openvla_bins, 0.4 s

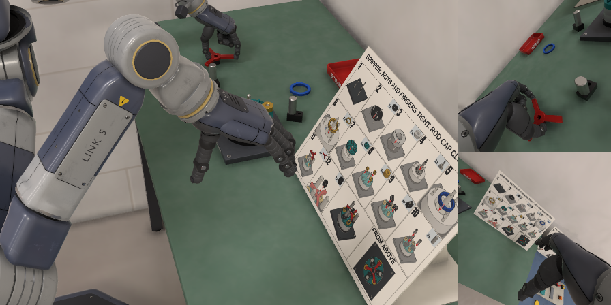R 14 19 820, 2 77 64, 96 -19 20, 96, tips 15 -12 123, 21 106 124, 4 106 125, -13 107 122, -28 104 102. L -19 -263 1634, 4 77 63, -100 0 6, 38, tips 15 -11 124, 15 -84 126, 7 -45 64, -10 -43 57, -22 -41 52. Base. Camera 865, -2 -77 -64

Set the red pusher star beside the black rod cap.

128 128 128 128 128 128 255 128 128 128 128 128 128 128 128 128 128 128 128 128 128 128 128 128 128 128 128 128 118 128 135 128 128 121 128 128 128 128 128 128 128 128 128 128 128 128 128
